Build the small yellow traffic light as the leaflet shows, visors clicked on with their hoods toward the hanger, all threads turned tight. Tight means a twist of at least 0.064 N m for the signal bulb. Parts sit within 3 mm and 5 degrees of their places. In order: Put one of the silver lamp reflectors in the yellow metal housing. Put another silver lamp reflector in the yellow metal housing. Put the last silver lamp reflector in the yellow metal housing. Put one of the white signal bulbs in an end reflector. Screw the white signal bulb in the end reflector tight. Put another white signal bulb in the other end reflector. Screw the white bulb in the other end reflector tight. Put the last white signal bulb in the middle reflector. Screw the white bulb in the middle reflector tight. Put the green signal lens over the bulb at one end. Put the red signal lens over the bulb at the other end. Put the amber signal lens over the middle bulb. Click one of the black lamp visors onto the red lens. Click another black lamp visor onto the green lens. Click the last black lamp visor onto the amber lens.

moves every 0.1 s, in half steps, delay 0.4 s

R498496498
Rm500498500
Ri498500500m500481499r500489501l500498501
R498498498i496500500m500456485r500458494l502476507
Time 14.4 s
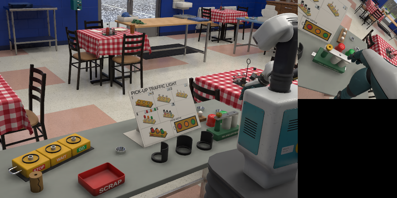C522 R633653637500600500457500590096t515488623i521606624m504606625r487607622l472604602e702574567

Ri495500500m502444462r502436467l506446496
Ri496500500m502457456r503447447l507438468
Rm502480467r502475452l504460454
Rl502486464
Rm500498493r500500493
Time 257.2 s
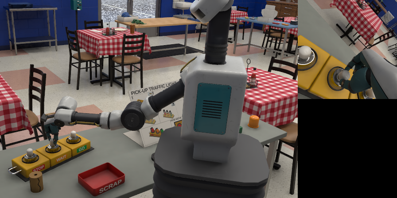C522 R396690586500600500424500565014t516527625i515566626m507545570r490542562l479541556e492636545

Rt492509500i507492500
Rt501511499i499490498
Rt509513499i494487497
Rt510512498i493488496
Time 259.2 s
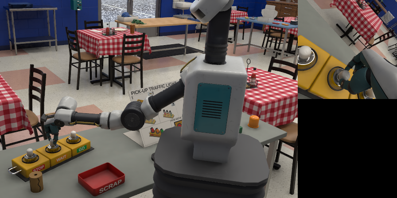C522 R396690586500600500424500565015t517526624i515566626m507545570r490542562l479541556e492636545

Rt498510500i503491499
Rt507512499i496488497
Rt510513498i493487496
Rt511508500i494492498
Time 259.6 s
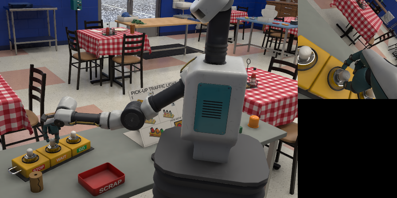C522 R396690586500600500424500565012t502528625i528564626m507545570r490542562l479541556e492636545

Rt511507499
Rt511507499i494493497
Rt511509498i494492496
Rt512510497i494492496
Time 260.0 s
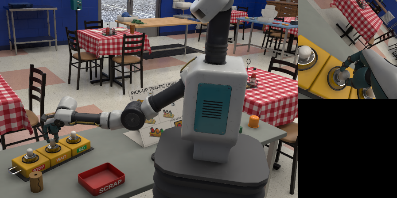C522 R397690586500600500424500565001t502535625i529556625m507545570r490542562l479541556e492636545

Rt512511497i494491496
Rt512512496i495490496
Ri496489496
Rt509514495
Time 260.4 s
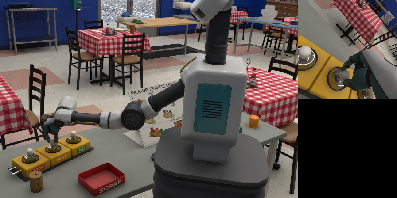C522 R396690586500600500424500565007t506531625i524560626m507545570r490542562l479541556e492636545

Rt503499499i497501500
Rt502496500i498504500
Rt500496500i499505500
Rt496497500i504503500
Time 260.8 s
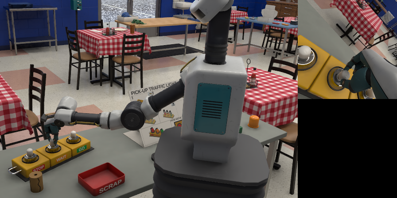C522 R397690586500600500424500565011t515528625i516563626m507545570r490542562l479541556e492636545

Rt489501500i510500500
Rt484505500i514495500
Rt485508500i513493500
Rt494509499i506492499
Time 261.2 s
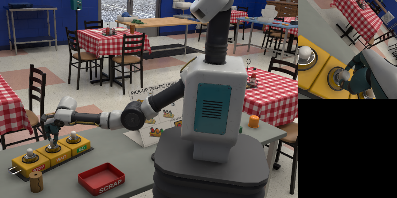C522 R396690585500600500424500565017t516525625i516567626m507545570r490542562l479541556e492636545

Rt503511499i498489498
Rt510513499i493487497
Rt512508500
Ri495492497
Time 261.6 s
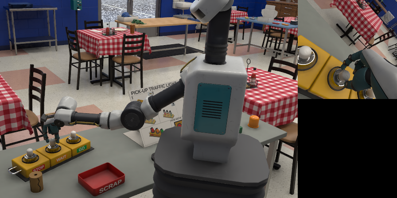C522 R396690586500600500424500565010t499529625i530562626m507545570r490542562l479541556e492636545

R502498498t511508499i495492497
Rt511508498i494492496
Rt512509497i494492496
Rt513510497i494491496
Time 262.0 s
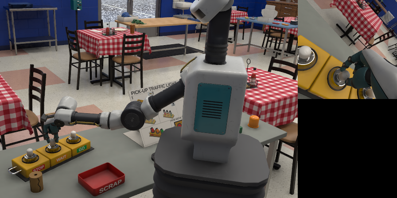C522 R397690586500600500424500565002t502534625i528557626m507545570r490542562l479541556e492636545

Rt512511496i494490496
Rt512513496i495489496
hold
Rt504500500i497501500
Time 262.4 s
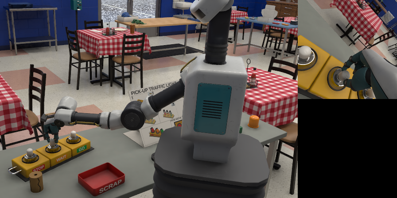C522 R396690586500600500424500565008t507530625i523561626m507545570r490542562l479541556e491636545

Rt502498500i498503500
Rt502496500i499505500
Rt498497500i501503500
Rt492499500i508501500
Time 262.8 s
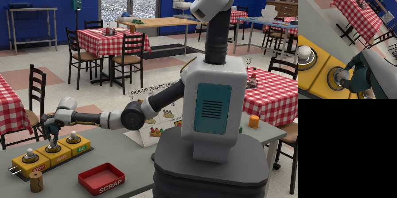C522 R397690586500600500424500565011t515528625i516563626m507545570r490542562l479541556e492636545

Rt485503500i513497500
Rt484507500i514493500
Rt490509499i509492499
Rt500511499i501490498
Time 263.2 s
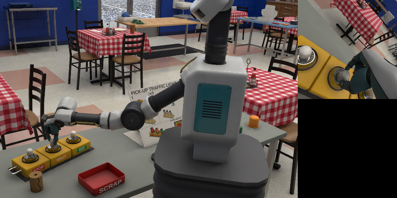C522 R396690585500600500424500565016t515525625i516568626m507545570r490542562l479541556e492636545

Rt508513499i495488497
Rt511512499i493488497
Rt511508500i494492498
Rt511507499
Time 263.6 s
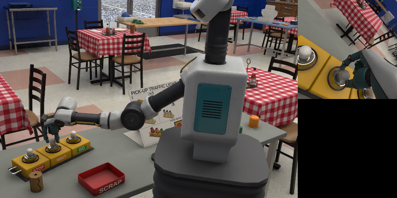C522 R396690586500600500424500565006t499532625i531560626m507545570r490542562l479541556e492636545

Rt512508498i495492496
Rt512509497i494492496
Rt513510497i494492496
Ri493491496
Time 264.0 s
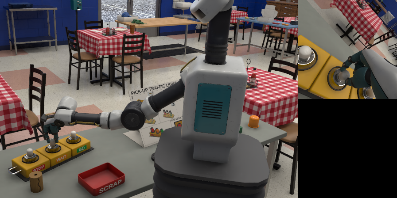C522 R396690586500600500424500565003t503533625i527558626m507545570r490542562l479541556e492636545

Rt511512496
Rt510513496i496489496
Rt508514496
Rt503499499i498502500
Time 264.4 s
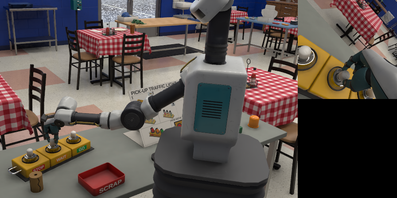C522 R396690586500600500424500565009t508530625i522561626m507545570r490542562l479541556e492636545

Rt501496499i499505500
hold
Rt494497500i505502500
Rt488501500i512499500
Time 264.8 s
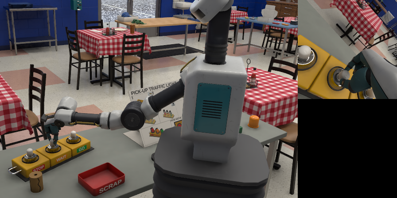C522 R397690586500600500424500565011t516528625i515564626m507545570r490542562l479541556e492636545

Rt484506500i515494500
Rt488509500i512492500
Rt496510500i504491499
Rt505511500i497489498
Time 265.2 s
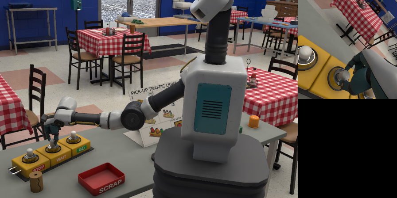C522 R396690585500600500424500565017t513524624i517567626m507545570r490542562l479541556e492636545

Rt510513499i493487497
Rt511508500i494491498
hold
Rt511508499i494492497
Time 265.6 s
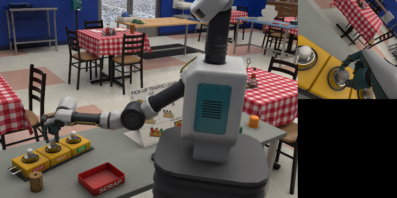C522 R396690586500600500424500565004t500533625i531559625m507545570r490542562l479541556e492636545

R502498498t511509498i494492496
Rt512509497i493492496
Rt512511496i493491495
Rt512512496i494490496
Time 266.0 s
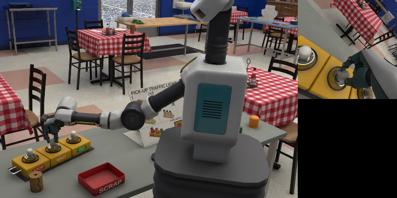C522 R396690586500600500424500565004t504533625i527558626m507545570r490542562l479541556e492636545

Rt511513496i496489496
hold
Rt503500499i498501500
Rt501497499i499504500
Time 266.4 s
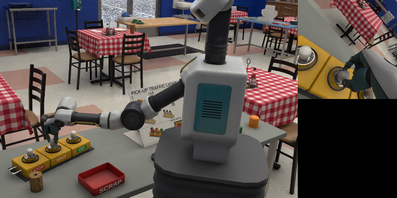C522 R396690586500600500424500565010t511529625i519562626m507545570r490542562l479541556e492636545

Rt500496500i499505500
Rt497497500i502503500
R502496498t490500500i508500500
Rt485504500i514496500
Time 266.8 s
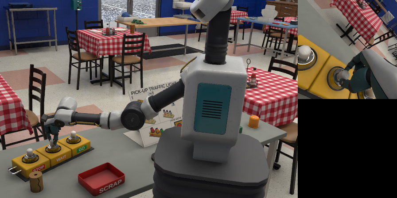C522 R397690586500600500424500565013t516527625i515565626m507545570r490542562l479541556e492636545

Rt485507500i514493500
Rt492509500i508492499
Rt501511499i499490498
Rt509513499i494487497
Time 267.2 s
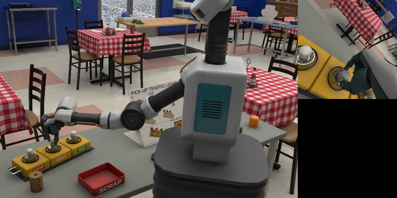C522 R396690586500600500424500565016t510525625i520567626m507545570r490542562l479541556e492636545

Rt510512499i493488497
Rt511507500i495492498
Rt511507499
Rt512507498i494493496
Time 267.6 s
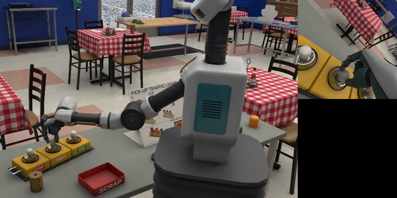C522 R397690586500600500424500565001t501535625i529557625m507545570r490542562l479541556e492636545

Rt513508498i494492496
Rt513509497i493491496
Rt512511497i494490496
Rt511512496i494489496
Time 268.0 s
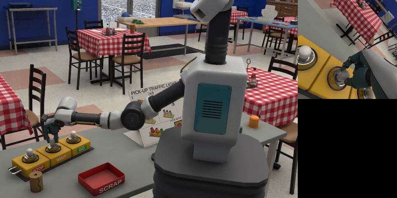C522 R397690586500600500424500565003t503533625i527558626m507545570r490542562l479541556e492636545

Rt510514496
Ri499488496
Rt503498500i499503500
Rt501496499i499505500
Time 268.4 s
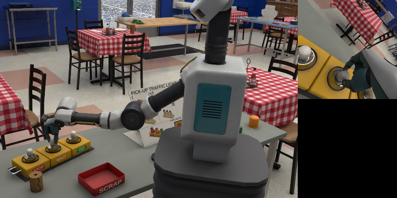C522 R396690586500600500424500565010t511529625i518562626m507545570r490542562l479541556e492636545

Rt499496500i500505500
Rt493498500i506502500
Rt486502500i512498500
Rt484507500i515493500
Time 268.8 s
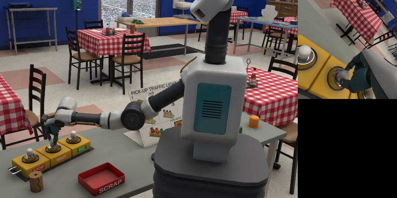C522 R397690586500600500424500565012t516528625i515565626m507545570r490542562l479541556e492636545

Rt489508500i511492500
Rt498510500i503491499
Rt507512499i496488497
R502498498t511513498i493487496
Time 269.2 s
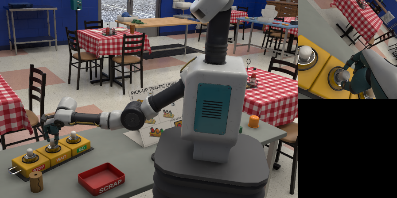C522 R396690585500600500424500565014t504527625i526566626m507545570r490542562l479541556e492636545

Rt511508499i494491497
Rt511507499
Rt511507499i494493497
R502496498t512509498i494493497
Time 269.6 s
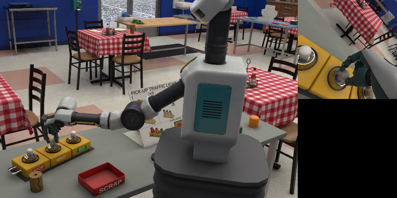C522 R397690586500600500424500565001t502535625i529556625m507545570r490542562l479541556e492636545

Rt512510497i493492496
Rt513511496i494491496
Rt512512496i495490496
Ri496489496
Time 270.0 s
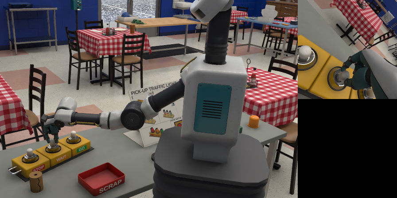C522 R396690586500600500424500565005t504532625i526558626m507545570r490542562l479541556e491636545

Rt508514496
Rt503500499i498502500
Rt502497499i499505500
Rt500496500
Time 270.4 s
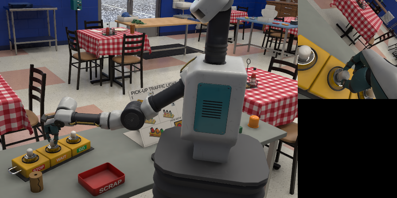C522 R396691586500600500424500565010t513528625i518562626m507545570r490542562l479541556e492636545

Rt495497500i503503500
Rt489500500i510499500
Rt484505500i514495500
Rt486508500i514493500
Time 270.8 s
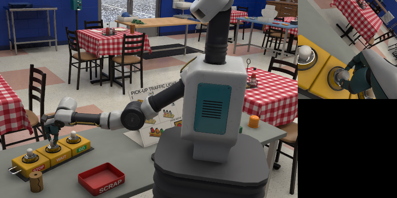C522 R396691586500600500424500565014t517527624i515566626m507545570r490542562l479541556e492636545

Rt494509500i506492499
Rt503511499i498489498
Rt510513499i493487497
Rt512509500
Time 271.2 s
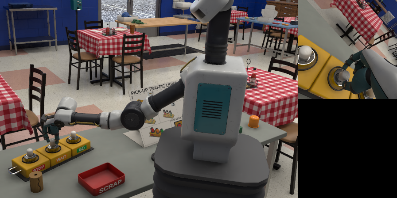C522 R396690586500600500424500565013t504527625i527565626m507545570r490542562l479541556e491636545

Ri495492497
Rt511508499i495492497
Rt511508498i494492496
Rt512509497i493492496
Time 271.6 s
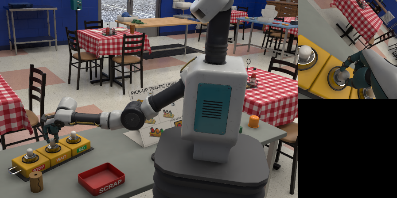C522 R397690586500600500424500565001t501534625i528557625m507545570r490542562l479541556e492636545

Rt512510497i493491496
Rt513511496i494490496
Ri495489496
R504496498t512513496
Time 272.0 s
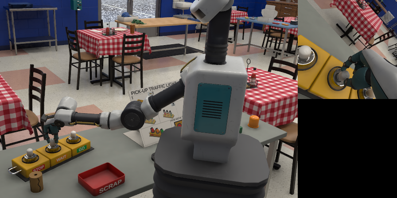C522 R396690586500600500424500565006t505531625i525559626m507545570r490542562l479541556e491636545

Rt507500500i497502500
Rt506498500i498504500
Rt505496500i499506500
Rt500497500i501504500
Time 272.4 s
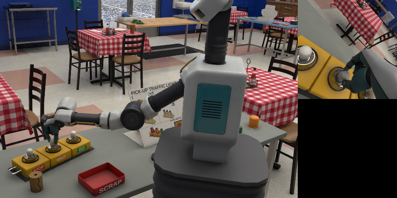C522 R396691586500600500424500565010t510529625i517562626m507545570r490542562l479541556e491636545

Rt492499500i507501500
Rt485503500i513496500
Rt484507500i515493500
Rt490508500i509492500
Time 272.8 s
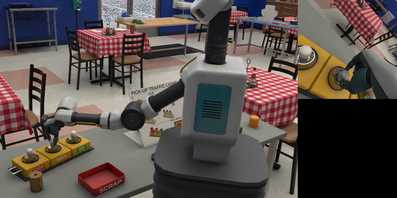C522 R397691586500600500424500565015t516526625i515567626m507545570r490542562l479541556e492636545

Rt500510500i501490499
Rt508513499i494488497
Rt511513498i493487496
Rt511508499i495492497
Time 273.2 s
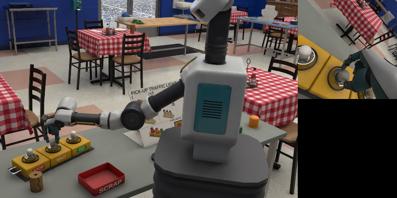C522 R397691586500600500424500565009t499530625i531562626m507545570r490542562l479541556e492636545

Rt511507499i495492497
Rt512507499i494492497
R502496498t513508498i494492496
R502496498t514508498i493492496
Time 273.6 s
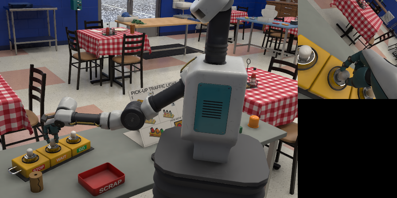C522 R397691586500600500424500565001t502535625i528557625m507545570r490542562l479541556e492636545

Rt515509497i493492496
Rt516510497i494491496
Rt516511497
Rt515512497i498489496
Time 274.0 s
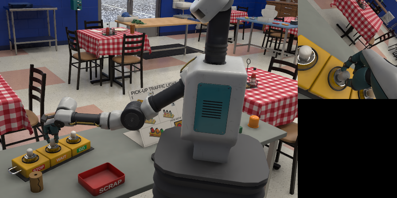C522 R396691585500600500424500565004t502533624i525558625m507545570r490542562l479541556e492636545

Rt510508498i499492497
Rt509500500i499500500
Rt508494501i499506501
Rt508494501
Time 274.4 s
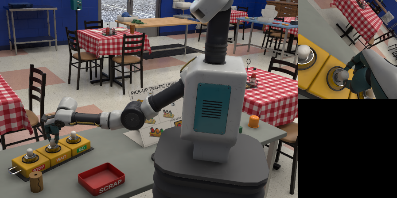C522 R397691587500600500424500565008t508531624i517562625m507545570r490542562l479541556e492636545

Rt503496500i499504500
Ri500502500
hold
hold
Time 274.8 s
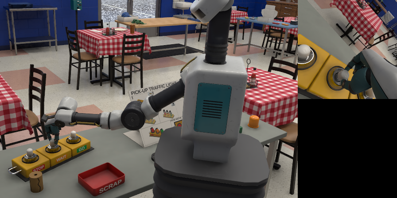C522 R397691586500600500424500565014t514527625i515566626m507545570r490542562l479541556e492636545

Rt500501500m500500502r500500501
Rt499501500i500501499m499499504r500500502l500500502
hold
R502486498t499492500i500509500m500499503r500500502
